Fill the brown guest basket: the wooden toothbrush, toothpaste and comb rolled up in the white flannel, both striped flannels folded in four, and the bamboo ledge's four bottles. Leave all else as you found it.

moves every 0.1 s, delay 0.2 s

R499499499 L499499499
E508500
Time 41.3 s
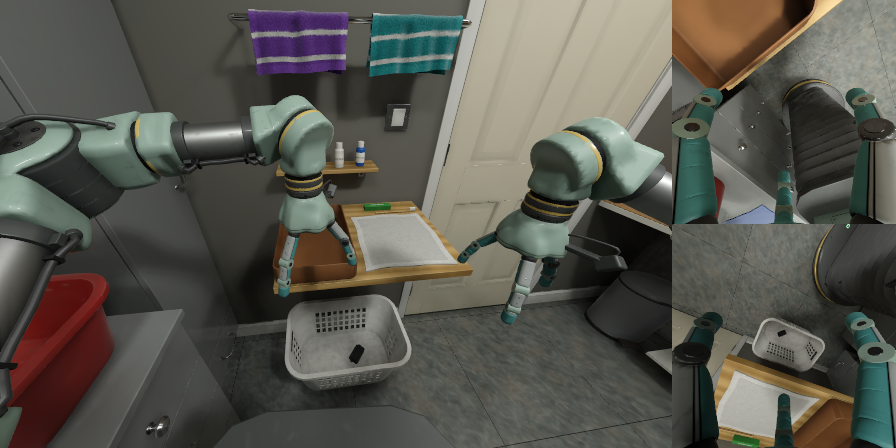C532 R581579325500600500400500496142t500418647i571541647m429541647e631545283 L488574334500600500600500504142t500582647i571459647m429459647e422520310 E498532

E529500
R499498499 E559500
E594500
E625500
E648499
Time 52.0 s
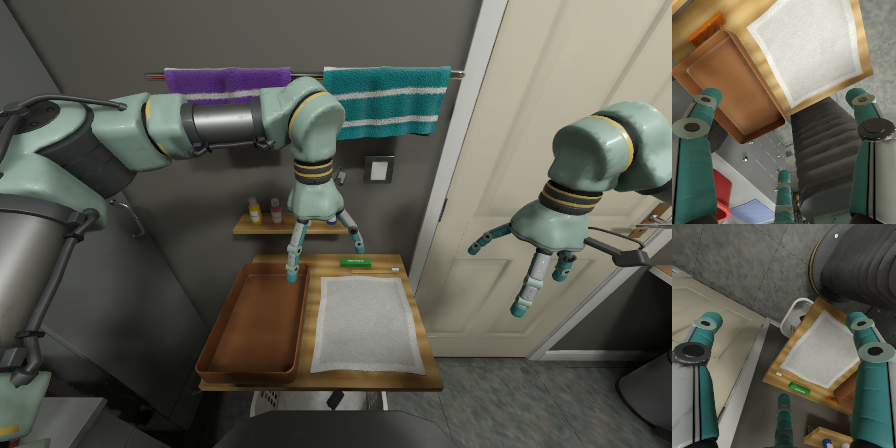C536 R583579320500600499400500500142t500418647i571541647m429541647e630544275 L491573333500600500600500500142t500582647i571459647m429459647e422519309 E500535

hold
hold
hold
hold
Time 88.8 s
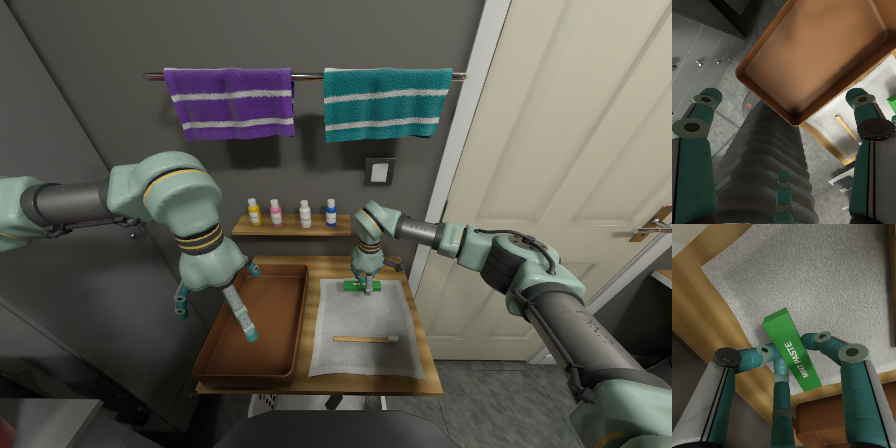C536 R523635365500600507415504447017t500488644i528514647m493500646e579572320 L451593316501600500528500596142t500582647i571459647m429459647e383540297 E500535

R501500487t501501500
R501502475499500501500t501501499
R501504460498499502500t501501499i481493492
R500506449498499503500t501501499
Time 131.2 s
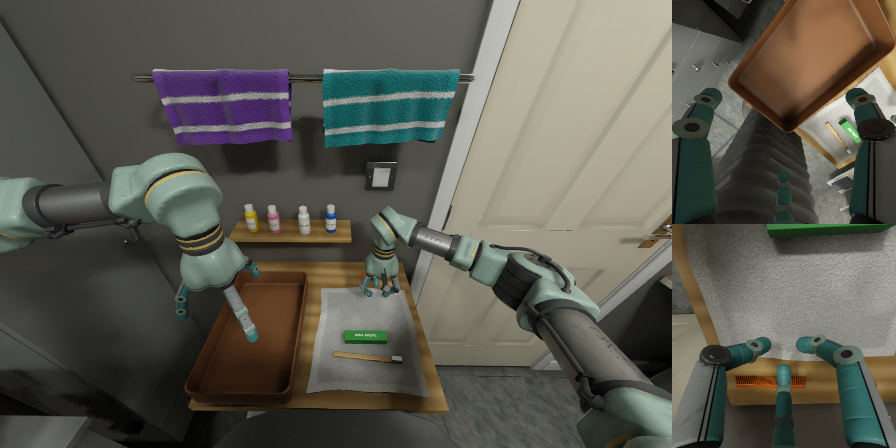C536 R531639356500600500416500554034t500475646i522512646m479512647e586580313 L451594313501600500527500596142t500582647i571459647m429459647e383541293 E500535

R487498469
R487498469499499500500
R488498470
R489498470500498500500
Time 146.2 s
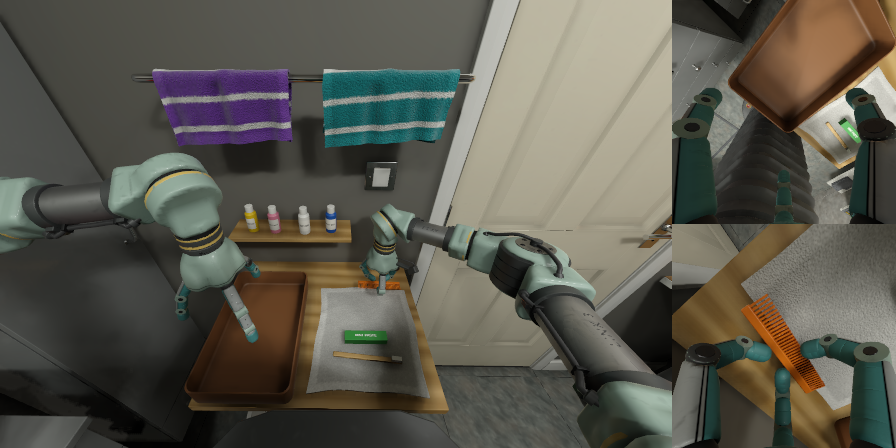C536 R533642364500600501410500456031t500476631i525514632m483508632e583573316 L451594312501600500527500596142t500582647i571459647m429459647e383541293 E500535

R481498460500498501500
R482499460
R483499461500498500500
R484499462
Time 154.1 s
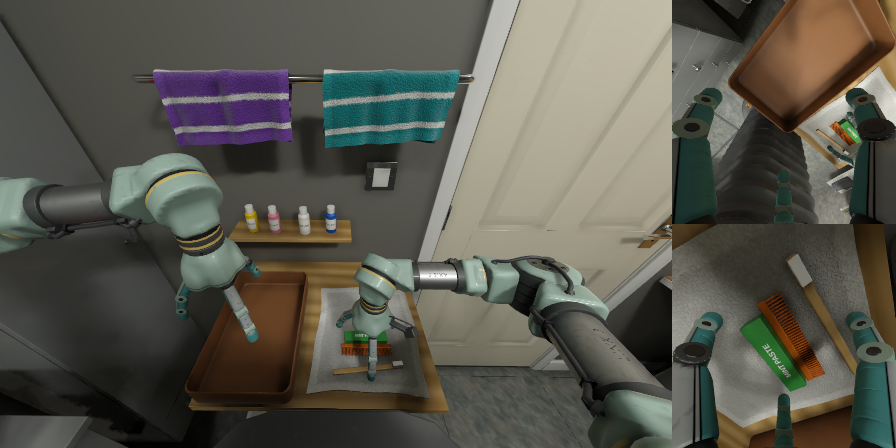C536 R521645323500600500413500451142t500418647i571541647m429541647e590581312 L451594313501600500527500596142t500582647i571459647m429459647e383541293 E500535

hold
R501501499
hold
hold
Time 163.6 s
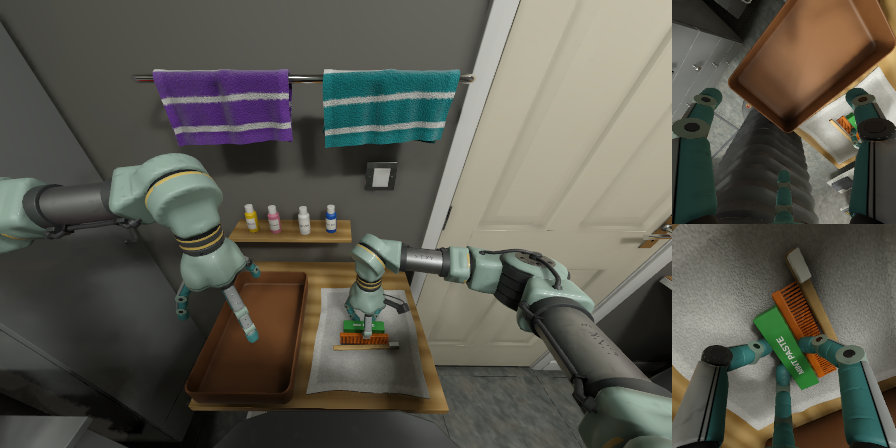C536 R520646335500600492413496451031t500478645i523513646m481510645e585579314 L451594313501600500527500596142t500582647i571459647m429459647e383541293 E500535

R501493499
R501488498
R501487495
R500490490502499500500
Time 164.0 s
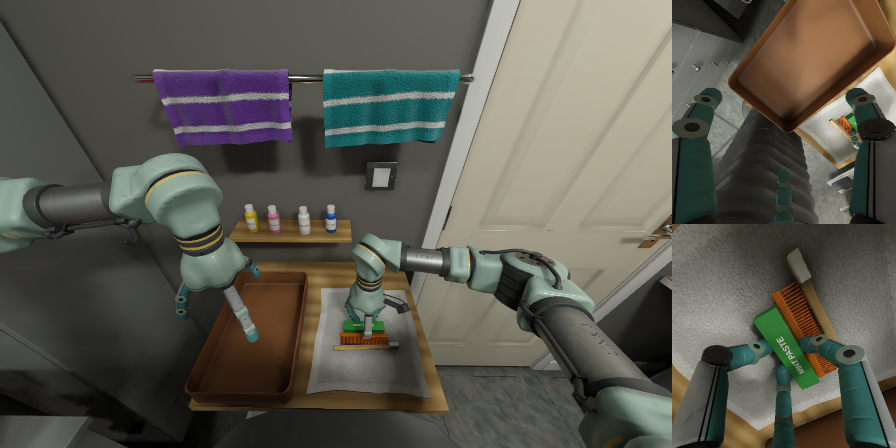C536 R520645334500600492413496451031t500478645i523513646m481510645e585579314 L451594313501600500527500596142t500582647i571459647m429459647e383541293 E500535

R500495482502498500500
R500497476503498500500t500502500i491494497m505502499
R501498479502498500500
hold
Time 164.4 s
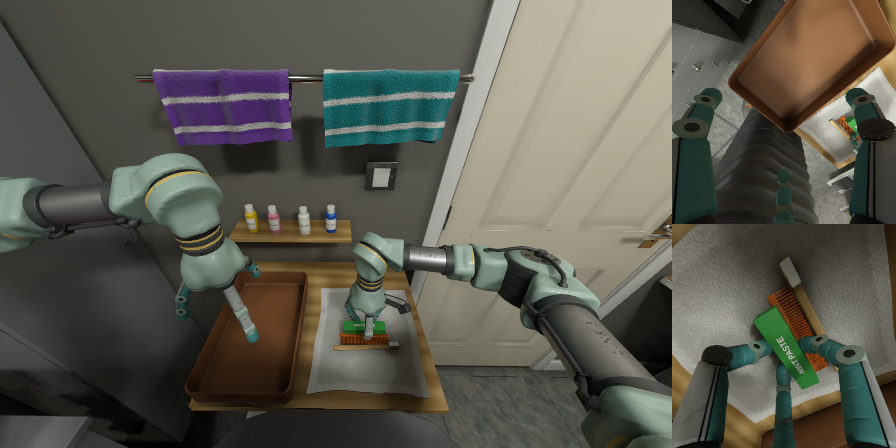C536 R520643332500600494414497450031t500478645i523513646m481510645e586578314 L451594313501600500527500596142t500582647i571459647m429459647e383541293 E500535

R501499494t500503499i492496498m504498499
hold
hold
hold
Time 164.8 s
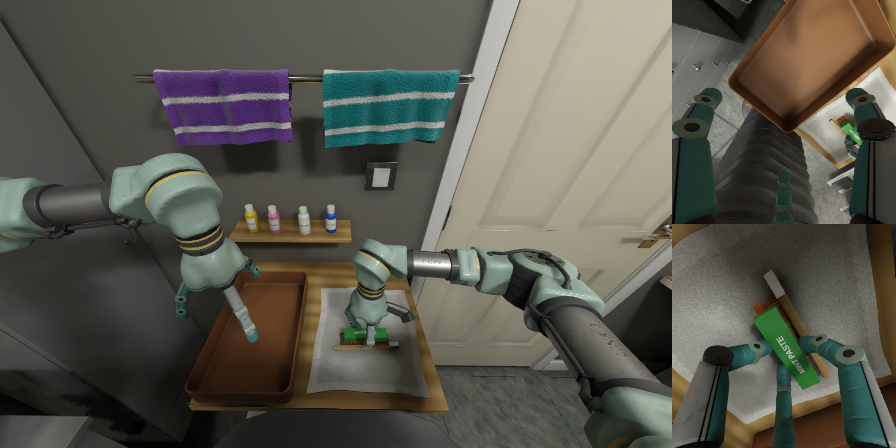C536 R520642328500600495414498449031t500478646i523513646m481510645e587578313 L451594313501600500527500596142t500582647i571459647m429459647e383541293 E500535

R500500499
R500501498i493495497
R500502498m505500498
R500503498
hold
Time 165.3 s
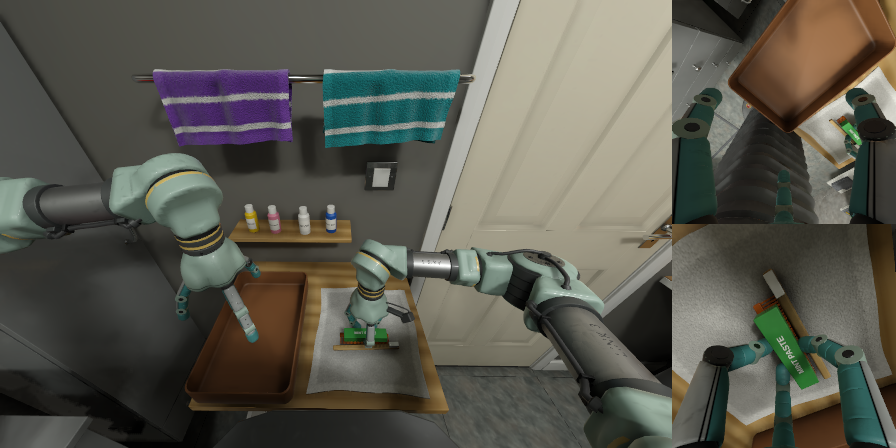C536 R520643328500600495414497449031t500478646i523513647m481509645e587578313 L451594313501600500527500596142t500582647i571459647m429459647e383541293 E500535

hold
hold
hold
hold
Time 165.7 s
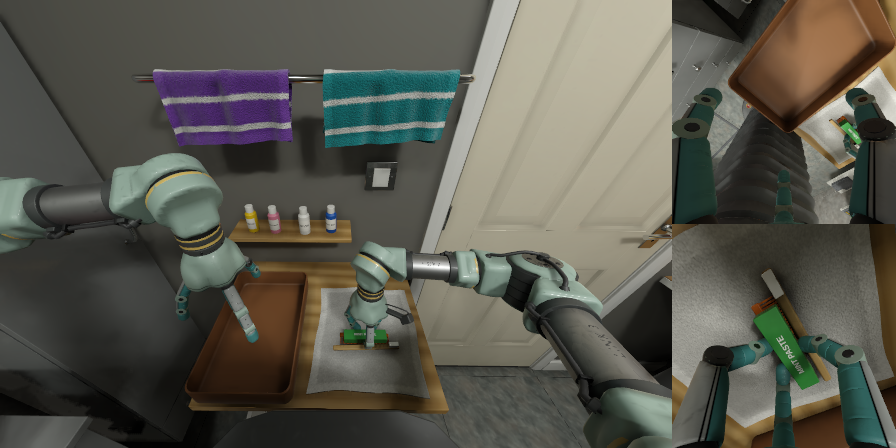C536 R520644327500600495414497449031t500478646i523513647m481510645e587579313 L451594313501600500527500596142t500582647i571459647m429459647e383541293 E500535

Rt500501499i496498498m502500499
Rt500501500i499500500m501500500
Rt500498500i501501500m499501500
Rt500497500i502501500m497502500
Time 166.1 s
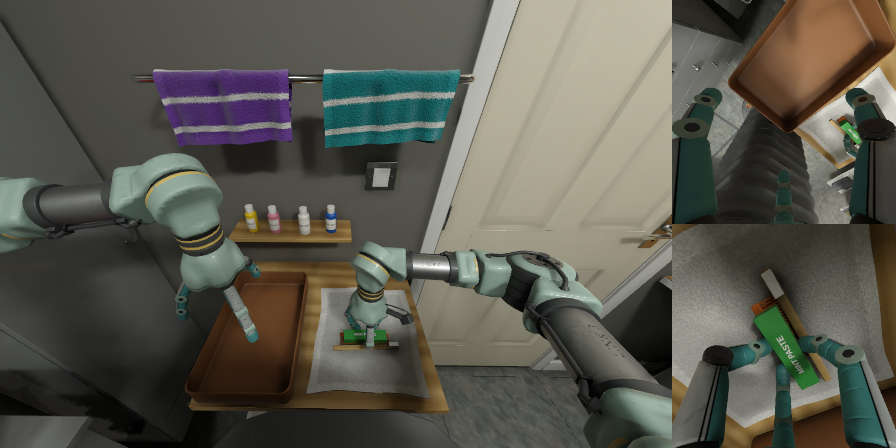C536 R520644327500600495414497449031t500477646i524513646m481510645e587579313 L451594313501600500527500596142t500582647i571459647m429459647e383541293 E500535

Rt500496500i503501500m496502500
Rt500491501i507504500m492505501
R501499499t500483501i513508500m485509501
Rt500477501i518511500m480513502
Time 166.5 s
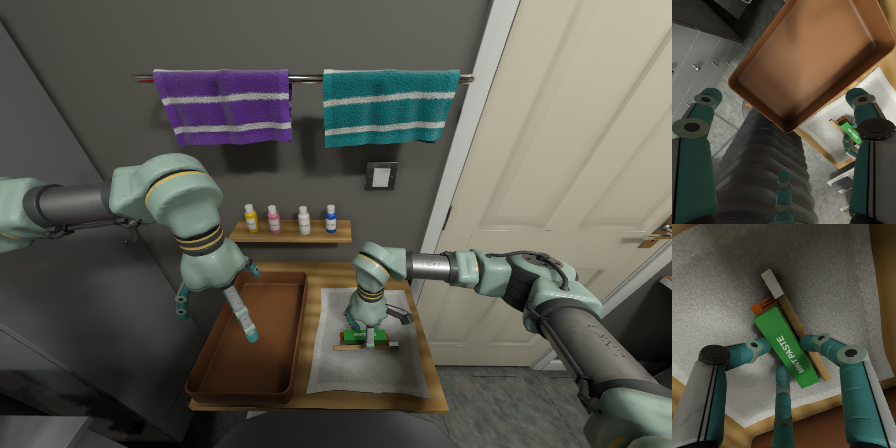C536 R520644327500600495414497449037t500475646i526515647m478511645e587579313 L451594313501600500527500596142t500582647i571459647m429459647e383541293 E500535

Rt500474500i521512500m477515501
Ri514508500m483511500
hold
hold
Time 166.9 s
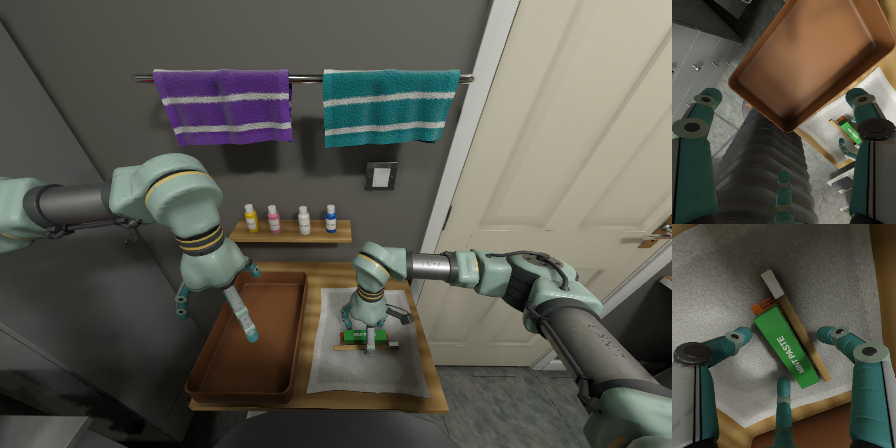C536 R520644327500600495414497449089t500447647i546527647m456525647e587579313 L451594313501600500527500596142t500582647i571459647m429459647e383541293 E500535

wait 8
R501498499502501500500
R501498498505502500500
R501498498506503500500
hold
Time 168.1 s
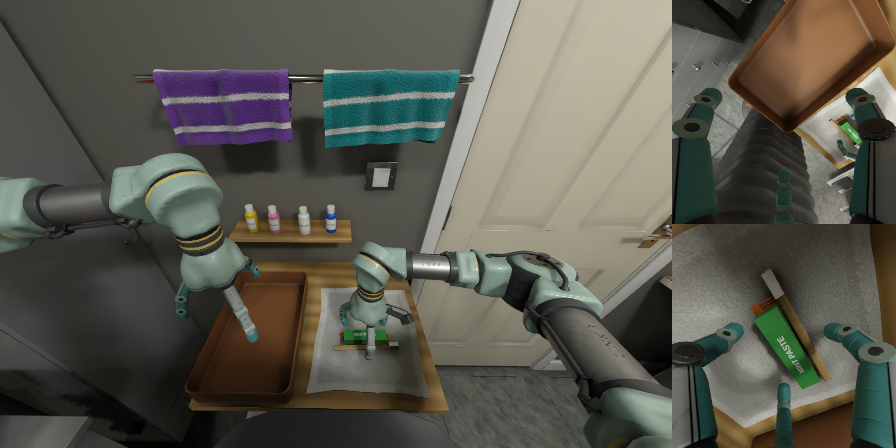C536 R520644327500600495414498449101t500441647i550529647m449529647e587579313 L451594313501600500527500596142t500582647i571459647m429459647e383541293 E500535

hold
hold
hold
hold
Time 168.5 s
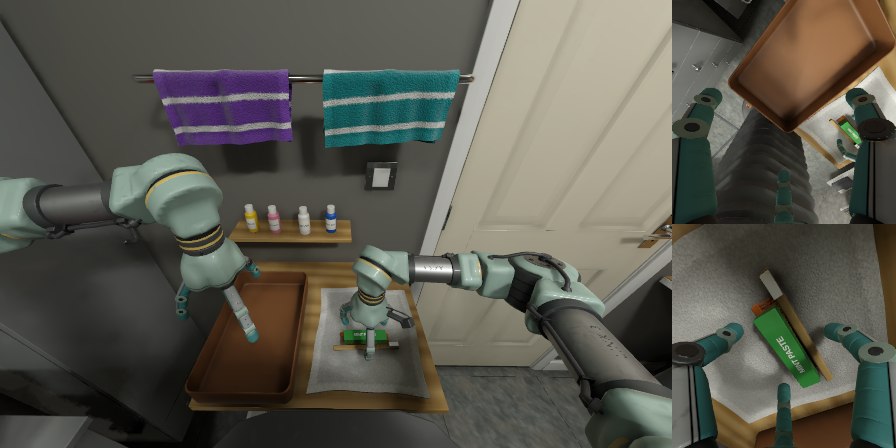C536 R520644327500600500413500451101t500441647i550529647m449529647e588579313 L451594313501600500527500596142t500582647i571459647m429459647e383541293 E500535

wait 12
R500500500
R500502501
R500504502
R501505502
R501505502
R501505502
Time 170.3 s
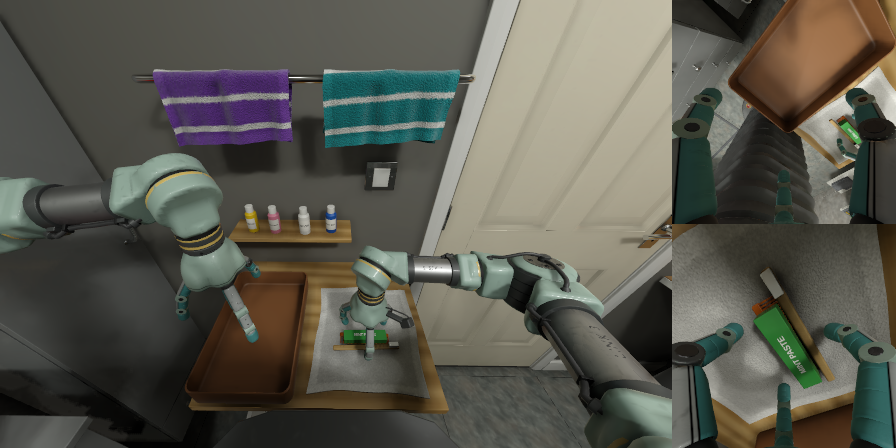C536 R520644328500600500413500451101t500441647i550529647m449529647e588580313 L451594313501600500527500596142t500582647i571459647m429459647e383541293 E500535

hold
hold
hold
hold
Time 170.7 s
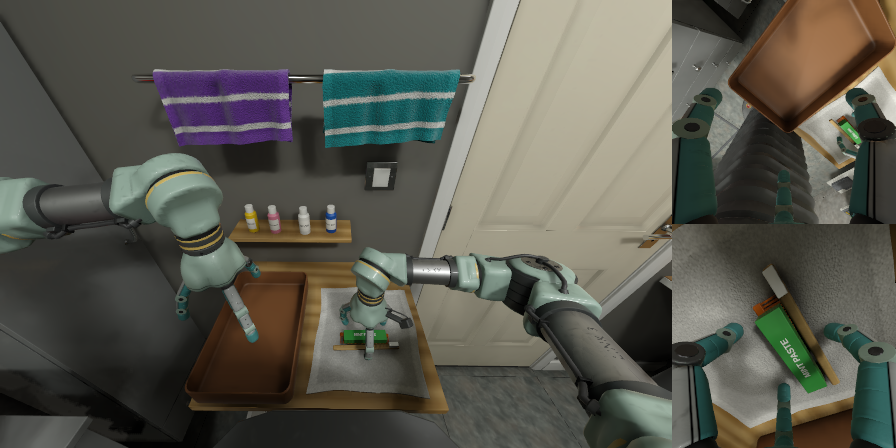C536 R520646329500600500413500451101t500441647i550529647m449529647e588581312 L451594313501600500527500596142t500582647i571459647m429459647e383541293 E500535

R501499502
R501499505
R501498507
R501498508
R501498508
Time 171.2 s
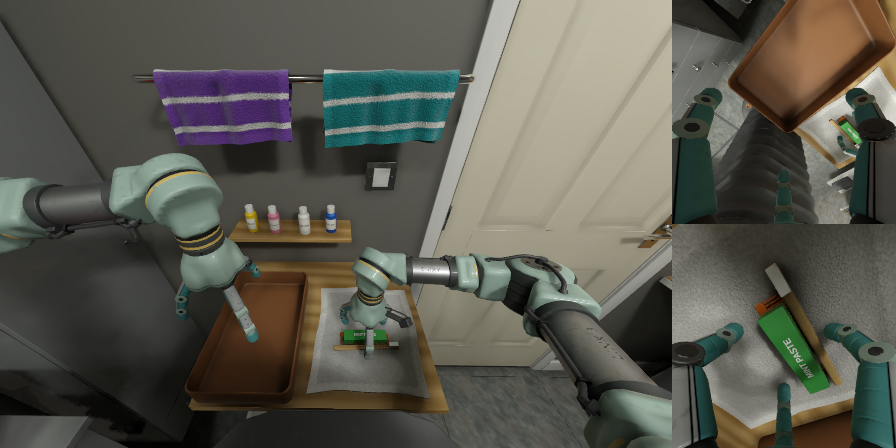C536 R520647330500600500413500451101t500441647i550529647m449529647e588581312 L451594313501600500527500596142t500582647i571459647m429459647e383541293 E500535

R501499508
R500499508
R500499507
R500499505
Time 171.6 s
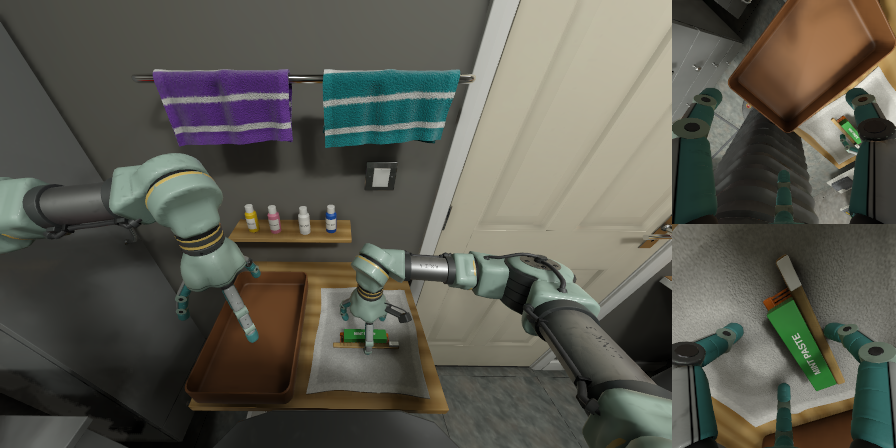C536 R520646332500600500413500451101t500441647i551529647m449529646e587580313 L451594313501600500527500596142t500582647i571459647m429459647e383541293 E500535

hold
Ri500500499
hold
hold
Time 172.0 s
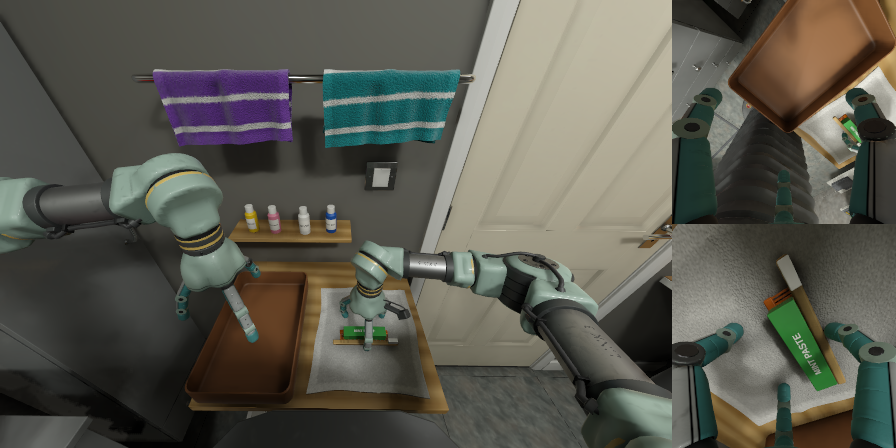C536 R520646334500600500413500451101t500441647i551529647m449529647e586580313 L451594313501600500527500596142t500582647i571459647m429459647e383541293 E500535

hold
hold
hold
R502490497 L503500499500497500500
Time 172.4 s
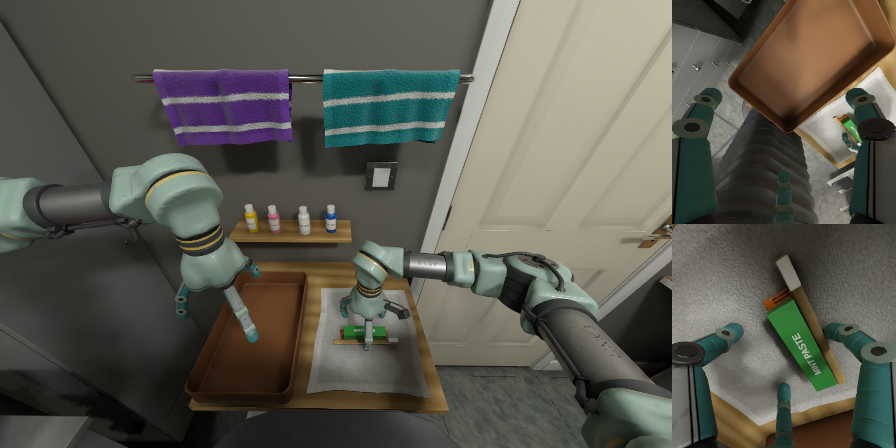C536 R520647334500600500413500451101t500441647i551529646m449529647e586580313 L451594313501600500527500596142t500582647i571459647m429459647e383541293 E500535

R502482496 L506501498500493500500
R503474495 L509502498500490501500
R503473494 L510502498501489501500
R503479495 L508502499
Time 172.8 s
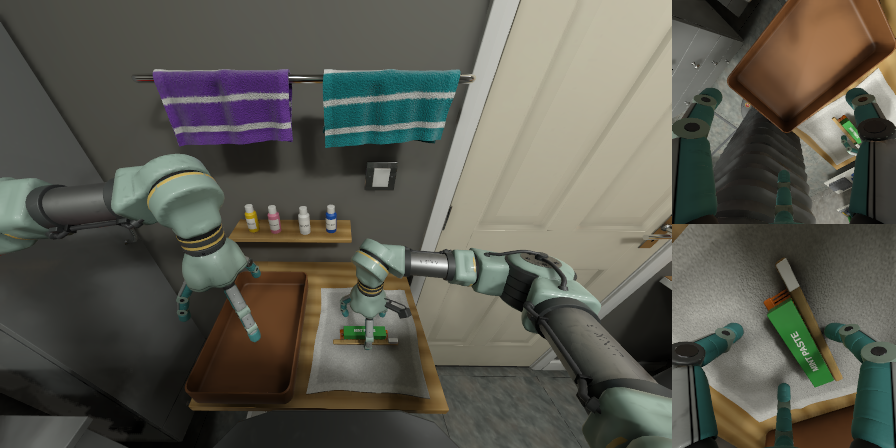C536 R520644334500600500413500451101t500441647i551529646m449529647e587579313 L451594313501600500523500597142t500582647i571459647m429459647e384541293 E500535

R502487497 L505500499501495500500
hold
hold
hold
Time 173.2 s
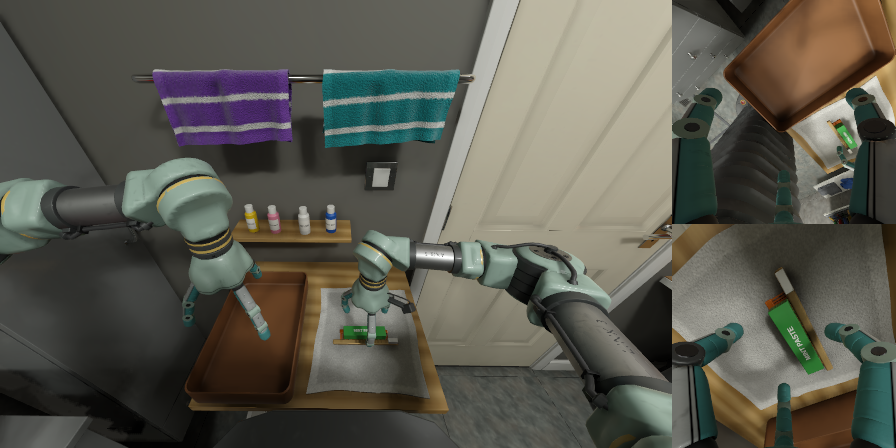C536 R521638333500600500413500451101t500441647i551529646m449529646e588575313 L453595313500600501515500599142t500582647i571459647m429459647e386542296 E500535

L501499499
R501499498t500504500i495497500m504498500 Lt500496500i496502500m504502500
R503498497t500512500i489494500m511494500 L503500498500498500500t500488500i489506500m511506500
R505498494i488494501 L506502497500495500500t500488500i490506500m510506500
R509497491t500508500i489494501m510494500 L509504495500492500500t500490500i491506500m509506500
